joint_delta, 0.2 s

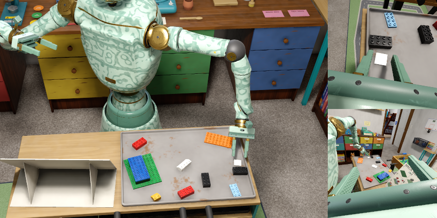R joints 56 42 -18 117 -78 80 -79, 416 -113 475, -7 99 -11, 91 11 39, 110. L joints 47 102 -124 87 -74 -50 29, 198 693 54, 71 27 -65, 35 -94 -1, 41. Torso joints 281. Base. Camera 1379 903 1490, -63 -31 -71, -47 88 2

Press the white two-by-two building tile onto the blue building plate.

R500500499500500500500500 L502487500491509502497500 B500500500
